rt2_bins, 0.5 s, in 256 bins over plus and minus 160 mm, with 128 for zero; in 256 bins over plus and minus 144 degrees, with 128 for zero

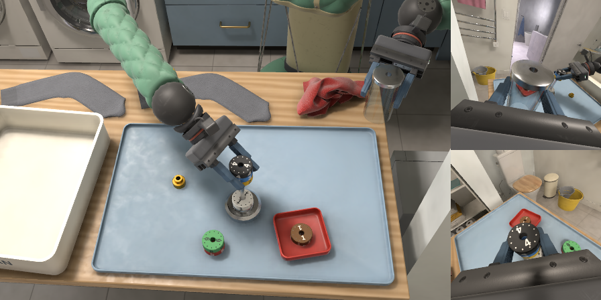R 935 144 155, 15 80 -58, 98 -18 0, 44. L 714 349 260, 96 -9 -26, -9 -100 0, 57. Camera 1428 386 1023, -50 -29 -82, -42 90 -6

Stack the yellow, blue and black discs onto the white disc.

0 128 128 117 128 128 128 176 128 128 128 128 128 128 146
